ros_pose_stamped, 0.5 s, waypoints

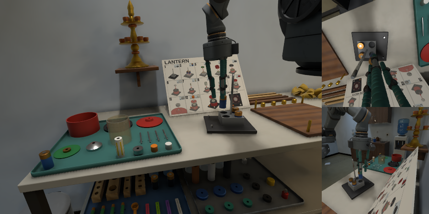R 414 -314 125, -9 -1 -100, 40 92 -5, 30. Base. Camera 254 328 286, 55 -78 -30, -83 -55 -7
pose: {position: {x: 0.4138, y: -0.3143, z: 0.1254}, orientation: {x: -0.204, y: -0.978, z: 0.015, w: 0.043}}
gripper: {position: 0.0304}
base: {forward: 0.0000, left: 0.0000, turn_left: 0.000}

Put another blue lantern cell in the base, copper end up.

pose: {position: {x: 0.4110, y: -0.3210, z: 0.1134}, orientation: {x: -0.208, y: -0.977, z: 0.017, w: 0.043}}
gripper: {position: 0.0228}
